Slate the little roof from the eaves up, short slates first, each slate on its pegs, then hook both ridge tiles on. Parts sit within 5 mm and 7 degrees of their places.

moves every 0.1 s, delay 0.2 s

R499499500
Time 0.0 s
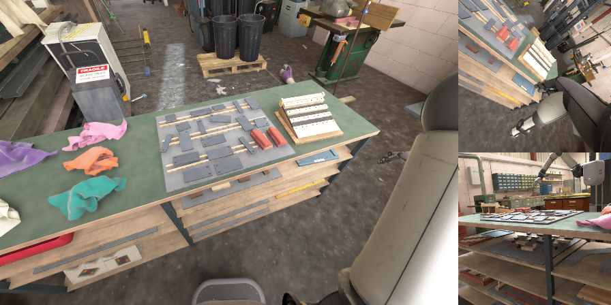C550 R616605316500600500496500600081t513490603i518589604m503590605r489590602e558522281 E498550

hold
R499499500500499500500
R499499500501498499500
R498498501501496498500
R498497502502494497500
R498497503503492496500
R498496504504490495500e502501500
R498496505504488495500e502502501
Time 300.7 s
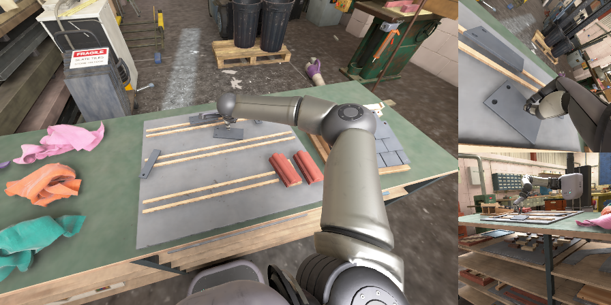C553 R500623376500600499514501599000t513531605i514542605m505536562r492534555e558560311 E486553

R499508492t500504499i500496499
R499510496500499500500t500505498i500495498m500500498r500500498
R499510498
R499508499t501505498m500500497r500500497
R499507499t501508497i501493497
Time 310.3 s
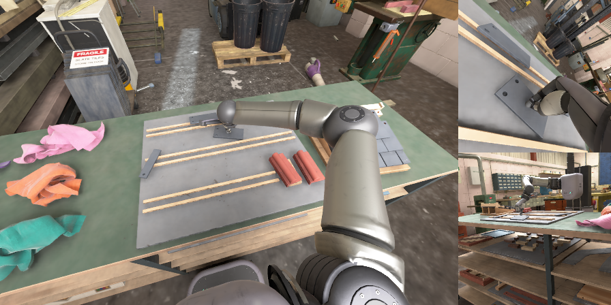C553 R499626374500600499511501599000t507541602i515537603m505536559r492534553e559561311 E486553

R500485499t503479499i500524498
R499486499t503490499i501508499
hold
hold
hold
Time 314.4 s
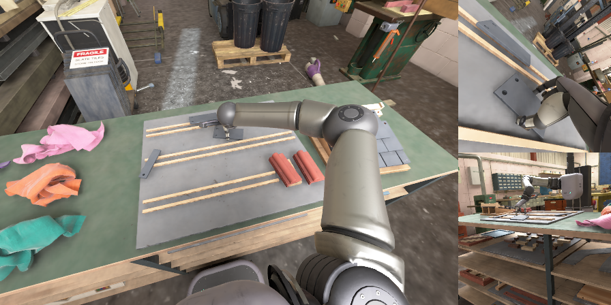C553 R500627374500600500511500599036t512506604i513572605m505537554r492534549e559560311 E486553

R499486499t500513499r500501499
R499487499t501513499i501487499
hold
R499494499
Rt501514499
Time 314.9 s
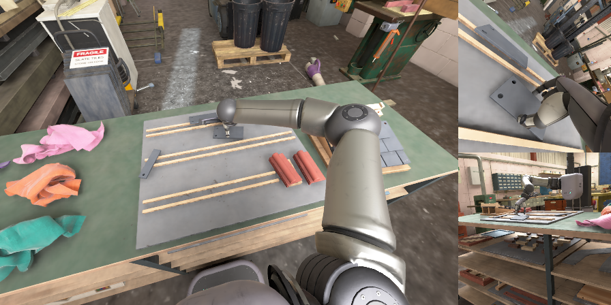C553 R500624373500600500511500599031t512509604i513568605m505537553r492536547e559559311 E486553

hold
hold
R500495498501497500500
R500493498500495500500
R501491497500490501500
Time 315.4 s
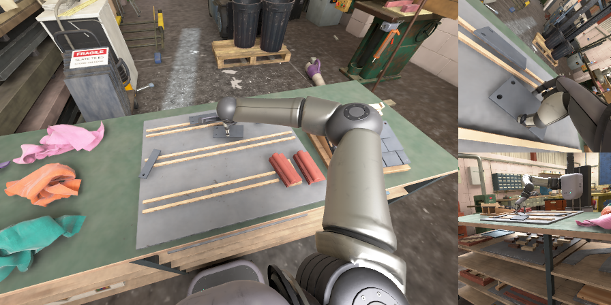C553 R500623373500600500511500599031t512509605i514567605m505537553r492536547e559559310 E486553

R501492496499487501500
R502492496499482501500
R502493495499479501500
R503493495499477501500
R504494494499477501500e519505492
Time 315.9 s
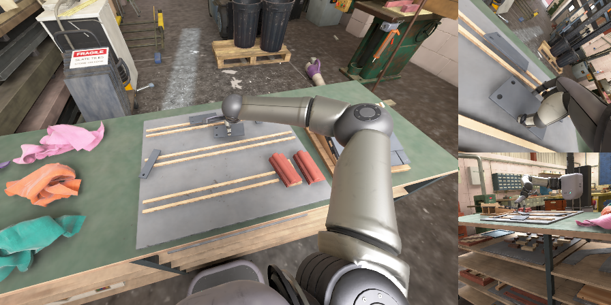C553 R500620373500600500497500600031t512509605i514567605m505537553r492536547e563558309 E486553

R505494494499476501500
R505494493498476500500
R505494492498476500500t502514498i500488498
R505494492498477500500
R506495492499476501500
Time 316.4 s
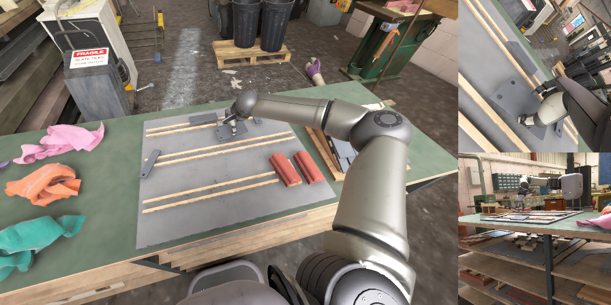C553 R502619371499600498464502593031t512509605i514568605m505537553r492536547e571559305 E486553

R506496491499476500500
R506496491498476500500
R506496490498476500500
R506496490498476500500
R507497490499476499500
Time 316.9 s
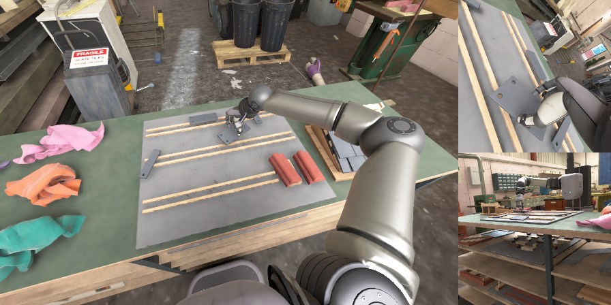C553 R505617367500600495435504576031t513509605i513568605m505537553r492536547e575561303 E486553

R507496491499476499500
R506497491498476499500e501509500
R506497491498476499500e499510502
R505498491498476499500
R505499491499476499500
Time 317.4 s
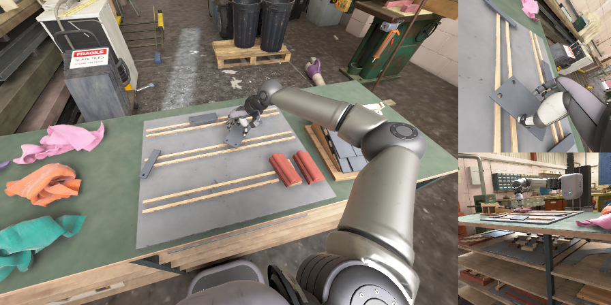C553 R508616364503600493413506549031t513509605i513568605m505537553r492536547e577564302 E486553

R505499492499476499500
R505500492499476498500
R504500493499476498500
R503501493499476498500
R503502494499477498500
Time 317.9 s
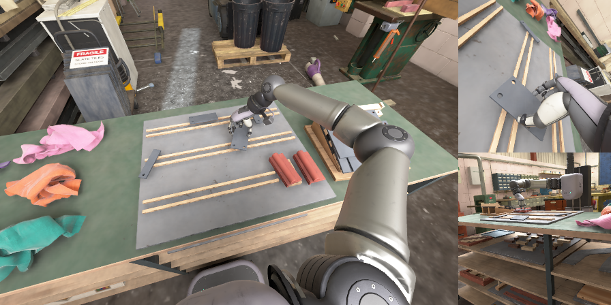C553 R511617361507599492402508516031t513509605i513568605m505537553r492536547e575566304 E486553

R503503495499479498500
R502504495499482499500
R501506496499486499500
R500507497500490499500
R500506498
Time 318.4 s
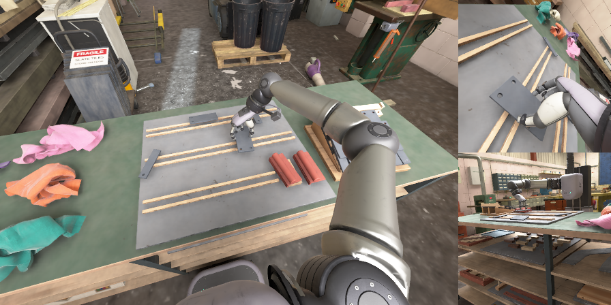C553 R512618359512599493402510485031t513509605i513568605m505537553r492536547e570567307 E486553

hold
hold
hold
Rt500514499i501488499
hold
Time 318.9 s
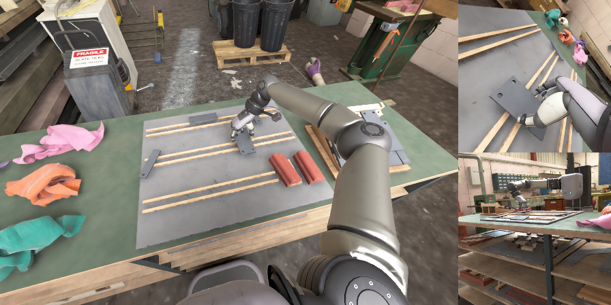C553 R513621358513599494404511476031t513509605i513568605m505537553r492536547e569568308 E486553

R499500499
R499504499
R499507499
R500507499
R500505499
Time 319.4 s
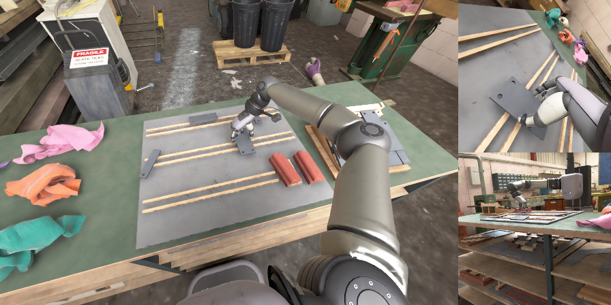C553 R513622358513599494404511476031t512510605i513568605m505537553r492536547e569569308 E486553

R499503499
hold
hold
hold
R500499499t501510499i501490499
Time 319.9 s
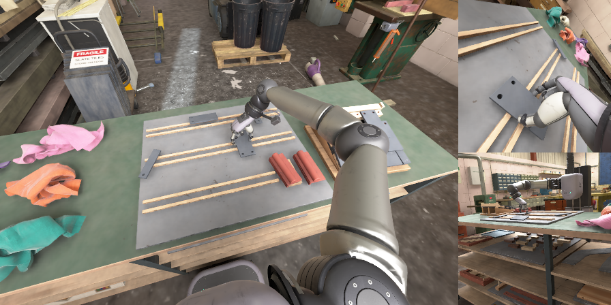C553 R513624358513599494404511476031t512510605i513568605m505537553r492536547e569570308 E486553

Rt500503500i500497500
Rt500499500i500501500
Rt500498500i500502500
Rt500495500i500505500
Rt500491500i500509500m500499503r500499502
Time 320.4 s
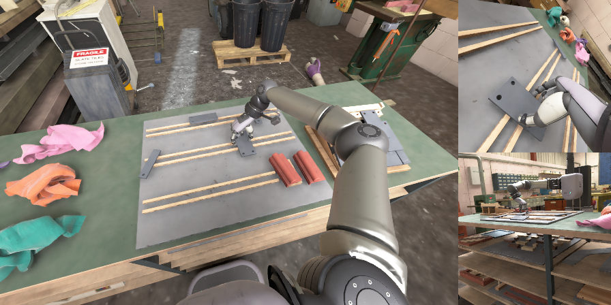C553 R513624358513599494404511476030t512510605i513568605m505537553r492536547e569570308 E486553

Rt501492500i500509500m500500505r500499504
Rm500500505r500499504
Rm500500505r500499505
Rm500500504r500499504
Rm500499504r500499504
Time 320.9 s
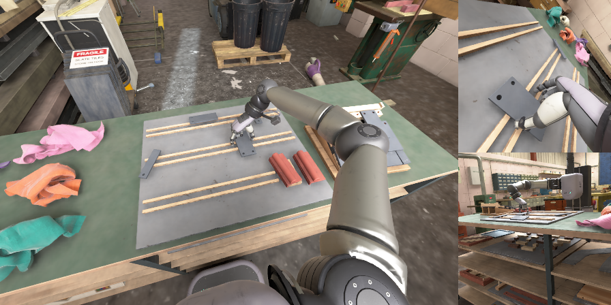C553 R513624358513599494404511476044t513501605i513578605m505537558r492535551e569570308 E486553

Rm500500502
hold
R499497498
R499494498
R499489499
R499485499e501497499
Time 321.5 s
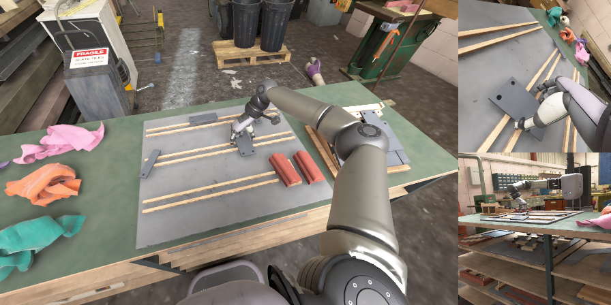C553 R513624358513599494404511476045t513500605i513579605m505537562r492533555e569570308 E486553

R499482499e501496499
R500483499e502497498
R500487499
hold
hold
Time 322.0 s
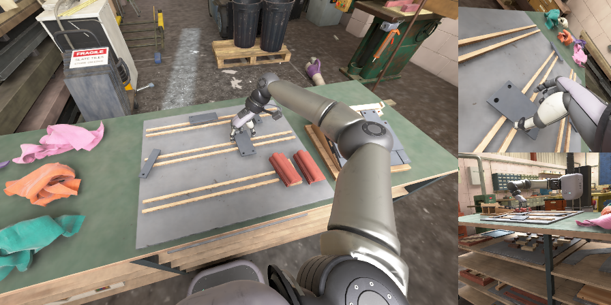C553 R513618358513599494404511476045t513500605i513579605m505537562r492533555e569567308 E486553

hold
hold
R500497499501499502500
R501496499502499504500
R503497499503498508500
R505501498504498510500
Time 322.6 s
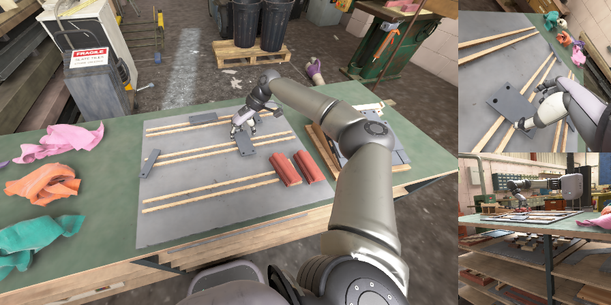C553 R513616358512599495404510476045t513500605i513579605m505537562r492533555e569567307 E486553

R505505498504498509500
R504509499503499507500
R501507499502499504500
hold
hold
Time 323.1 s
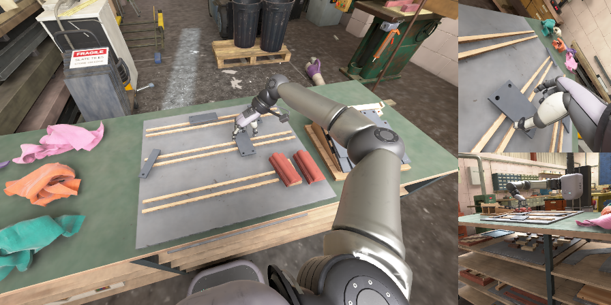C553 R514618358500600500404500474045t513500605i513579605m505537562r492533555e574569305 E486553

hold
R500504500
R501508500500501500500
R501512500
R500512500
R500512500
